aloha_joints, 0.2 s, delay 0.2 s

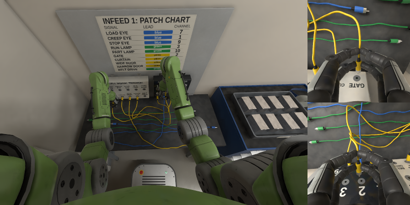R joints -14 6 58 49 118 150 44, 545 -78 173, -1 0 -100, 2 100 0, 0, tips 19 -8 144, 18 4 143, -18 10 144, -18 -12 144. L joints 11 5 38 65 127 139 30, 532 288 92, 0 1 -100, -7 100 1, 0, tips 19 8 144, 18 -4 143, -18 -11 145, -18 11 144. Torso joints 820. Base. Head 0 57. Camera 103 1 793, 54 0 -84, 0 -100 0
[0.194, 0.092, 0.671, 1.130, 2.210, 2.419, 0.524, 0.00, 0.019, 0.008, 0.144, 0.018, -0.004, 0.143, -0.018, -0.011, 0.145, -0.018, 0.011, 0.144, -0.253, 0.109, 1.012, 0.856, 2.058, 2.621, 0.765, 0.00, 0.019, -0.008, 0.144, 0.018, 0.004, 0.143, -0.018, 0.010, 0.144, -0.018, -0.012, 0.144, 0.820, 0.000, 0.000, 0.000, 0.000, 1.000]

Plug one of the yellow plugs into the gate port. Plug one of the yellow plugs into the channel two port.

[0.194, 0.138, 0.632, 1.101, 2.249, 2.378, 0.526, 0.00, 0.019, -0.016, 0.129, 0.018, 0.028, 0.120, -0.018, 0.026, 0.120, -0.018, -0.026, 0.120, -0.251, 0.164, 0.943, 0.854, 2.111, 2.562, 0.758, 0.00, 0.019, 0.015, 0.129, 0.018, -0.028, 0.120, -0.018, -0.026, 0.120, -0.018, 0.025, 0.120, 0.820, 0.000, 0.000, 0.000, 0.000, 1.000]
